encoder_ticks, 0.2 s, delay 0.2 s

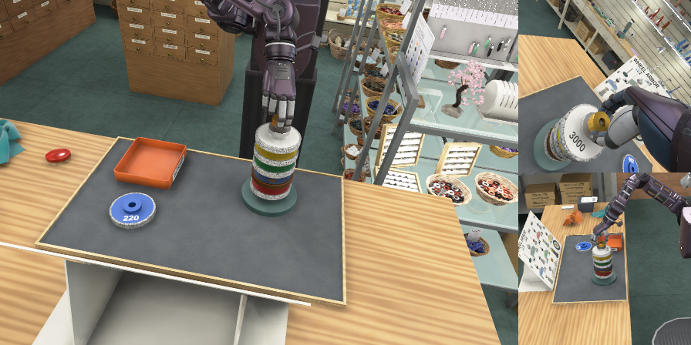R joints 128 17 -115 96 91 -58 67, 533 30 241, -1 0 -100, 98 21 -1, 29, tips 14 18 104, 21 60 105, 6 60 105, -8 33 52, -18 33 48. Torso joints 655. Base. Camera 1192 35 661, -75 -4 -66, -14 99 10
3509,2241,734,3138,3089,1386,2816,29,14,18,104,21,60,105,6,60,105,-8,33,52,-18,33,48,655,0,0,2048

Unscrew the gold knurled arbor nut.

3319,2335,946,3006,3330,1387,1986,14,13,30,101,19,52,104,6,53,103,-8,34,50,-18,33,45,655,0,0,2048
